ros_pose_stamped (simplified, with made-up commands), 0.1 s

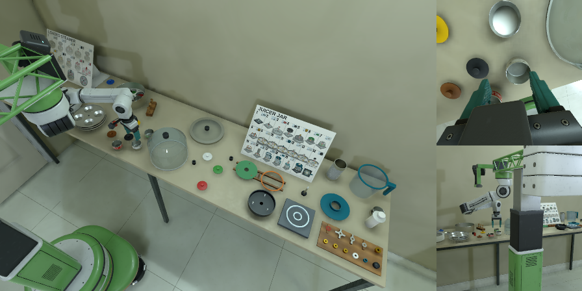R 620 -29 915, 1 0 -100, -20 -98 0, 66. Base. Camera 19 -814 1977, 56 25 -79, 45 -89 4
pose: {position: {x: 0.6204, y: -0.0295, z: 0.9154}, orientation: {x: 0.995, y: -0.100, z: 0.008, w: 0.000}}
gripper: {position: 0.0662}
base: {forward: 0.0000, left: 0.0000, turn_left: 0.000}

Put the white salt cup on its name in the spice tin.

pose: {position: {x: 0.6149, y: -0.0465, z: 0.8911}, orientation: {x: 0.997, y: -0.074, z: 0.003, w: -0.001}}
base: {forward: 0.0001, left: 0.0000, turn_left: 0.000}
